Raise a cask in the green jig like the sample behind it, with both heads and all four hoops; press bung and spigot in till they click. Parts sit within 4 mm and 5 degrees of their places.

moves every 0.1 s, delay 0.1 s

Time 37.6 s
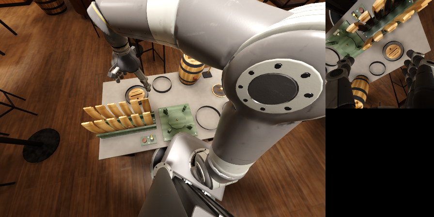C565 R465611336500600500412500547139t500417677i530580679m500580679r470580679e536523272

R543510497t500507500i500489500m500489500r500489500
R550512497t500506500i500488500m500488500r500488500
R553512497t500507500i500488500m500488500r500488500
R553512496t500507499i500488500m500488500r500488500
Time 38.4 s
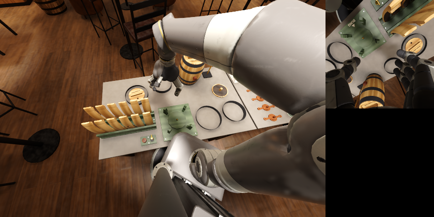C565 R508621334499600500412499547095t500434676i530552678m500552678r470552678e545517250

R553507505t500511500i500488500m500488500r500488500
R552504510t500511500i500488500m500488500r500488500
R552502513t500511500i500488500m500488500r500488500
R553501515t500512500i500495500m500495500r500495500
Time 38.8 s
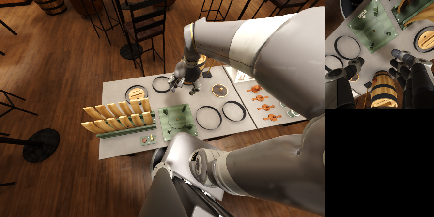C565 R531624337499600500412499548069t500446676i530538678m500538678r470538678e547517246

R553500516t500512500i500495500m500495500r500495500
R552500517t500512500
R551501517t500512500
R551502516t500504499i500497499m500497499r500497499
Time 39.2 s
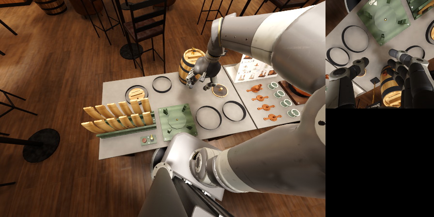C565 R554624344499600500412500548050t500459676i530532678m500532678r470532678e550518252

R549507517t500516496i500490498m500490498r500490498
R545514519500501499500t500503500i500499500m500499500r500499500
R542523521t500515497i500494499m500494499r500494499
R538530521t500497502i500505501m500505501r500505501
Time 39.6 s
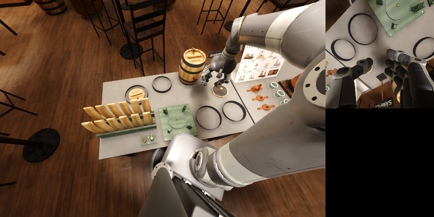C565 R575629352500600499412500548035t500469674i530527677m500527677r470527677e556520262

R536534521
R535535522
R535535523
R534535523
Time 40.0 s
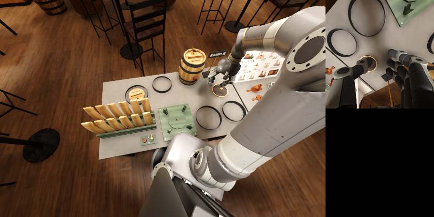C565 R592644362500600499412500548040t500467676i530531678m500531678r470531678e564526278

R534536522
R534536522
R535535523
R535535523502501500500
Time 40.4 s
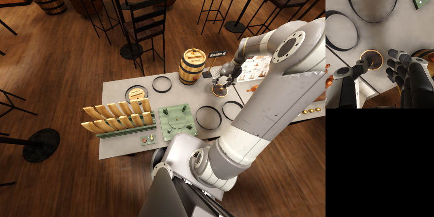C565 R607660371500600499412501548041t500467676i530531678m500531678r470531678e575536293

R532533521
R528529519
R521522515
R513514510
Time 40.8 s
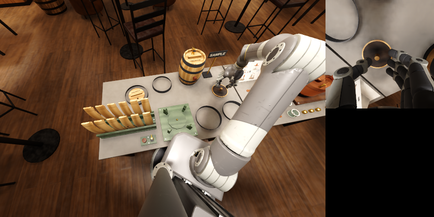C565 R621673380500600499413500549041t500467676i530531678m500531678r470531678e585550304

R506507505
R501502502
hold
hold
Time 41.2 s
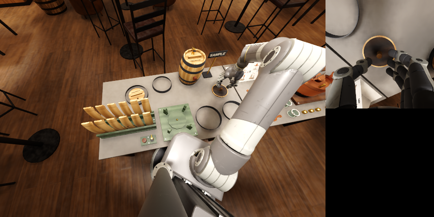C565 R624676382500600500413500549041t500467676i530531678m500531678r470531678e587554307

hold
hold
R501504499501500502500
R502509499501500503500
R503516498502500504500
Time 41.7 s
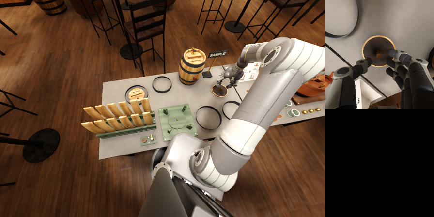C565 R624677382499600501413498549041t500467676i530531678m500531678r470531678e588554307

R502521498503500505500t500504500i500496500m500496500r500496500
R501522498502500504500t500505500
R500519499t500505500i500495500m500495500r500495500
R500512500t500505500i500496500m500496500r500496500
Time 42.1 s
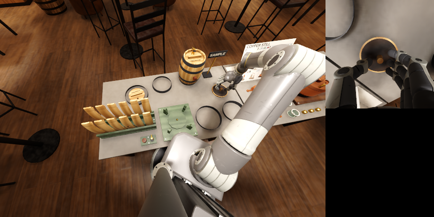C565 R624685381493600504413492549036t500469676i530528678m500528678r470528678e593559307

R500506500t500505500i500496500m500496500r500496500
R501502500t500505500i500496500m500496500r500496500
Rt500505500i500496500m500496500r500496500
Rt500505500i500496500m500496500r500496500
